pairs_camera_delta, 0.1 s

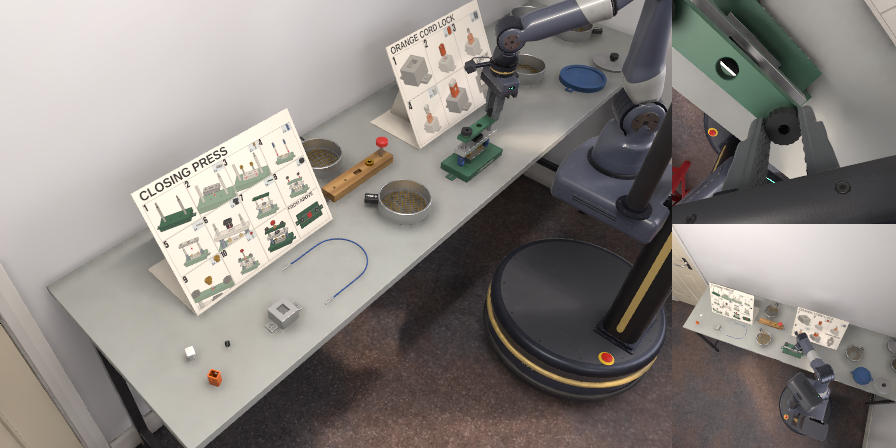R 422 -305 1607, -1 70 72, -32 -68 66, 26. Base. Camera 1060, 0 -71 -71

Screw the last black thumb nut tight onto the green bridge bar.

position x=-1 y=+1 z=+0 rotation rx=+0.0 ry=+6.8 rz=+8.1 grip=-8 | base forward=+0 left=+0 turn_left=+0.0
